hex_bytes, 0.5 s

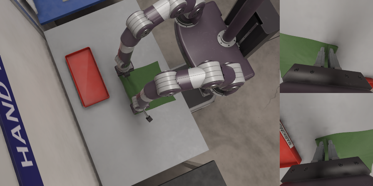R -100 1416 432, -1 100 -1, 92 1 39, 16. L -15 1415 226, 0 100 0, -92 0 -40, 16. Base. Camera 1462, -1 98 22, 100 1 0

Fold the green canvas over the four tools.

7F7A8F70C800800800B6A7F956C709800800800B7D800800800
